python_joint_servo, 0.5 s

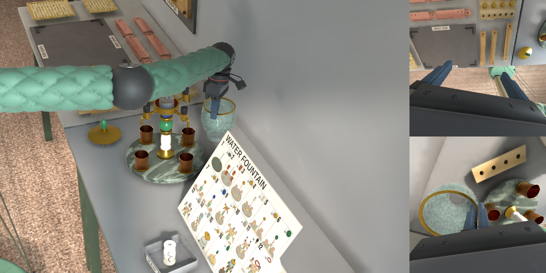R joints 90 1 -107 59 -83 85 -96, 899 150 127, -7 -15 -99, -43 -89 17, 5. L joints -30 87 58 115 100 -116 25, 519 636 477, 0 0 -100, 0 -100 0, 110. Torso joints 720. Base. Camera 631 -1426 1185, 12 80 -58, 99 -11 5
right.servo_j([1.572, 0.013, -1.861, 1.033, -1.443, 1.480, -1.680])
right.gripper.move(0.005)
left.servo_j([-0.517, 1.521, 1.012, 2.005, 1.742, -2.031, 0.437])
left.gripper.move(0.110)
torso.move(0.720)
base.move(0.000, 0.000, 0.000)

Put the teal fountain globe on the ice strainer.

right.servo_j([1.686, 0.065, -1.830, 1.143, -1.392, 1.542, -1.751])
right.gripper.move(0.000)
left.servo_j([-0.515, 1.522, 1.013, 2.005, 1.744, -2.034, 0.438])
torso.move(0.718)
